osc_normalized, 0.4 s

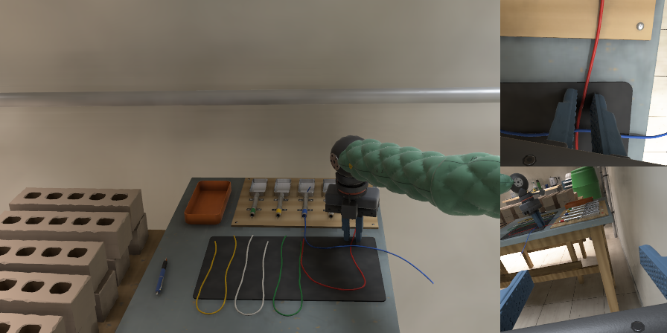R 474 -50 931, 56 83 -7, 83 -56 -3, 110. L 634 613 838, 10 -13 -99, -77 -63 0, 16. Camera -309 1452 1544, 79 -48 -39, -54 -84 -5

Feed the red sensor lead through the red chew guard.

[0.000, 0.002, 0.000, 0.000, 0.000, 0.001, -1.00, -0.001, 0.004, -0.008, -0.002, 0.003, 0.000, 1.00]
